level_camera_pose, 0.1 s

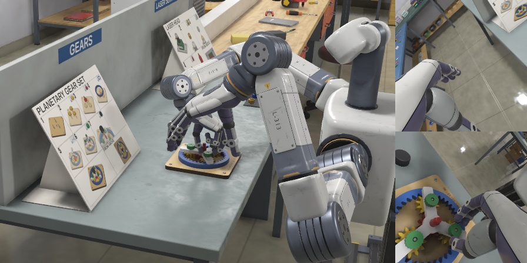R 68 767 1796, -1 100 -1, 100 1 10, 25, tips 15 26 124, 23 67 125, 6 67 125, -10 40 64, -22 40 58. L 39 489 1158, 0 100 0, 96 0 -27, 96, tips 15 12 123, 21 -106 124, 4 -106 125, -13 -107 122, -28 -104 102. Camera 828, 2 37 93, 100 -5 0
R517692699499600499600501510025t500500500i500500500m500500500r500500500l500500500 L510622539500600500596500473096t500500500i500500500m500500500r500500500l500500500

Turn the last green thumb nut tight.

R517692699500600499583501556025t500501500r500500502l500500502
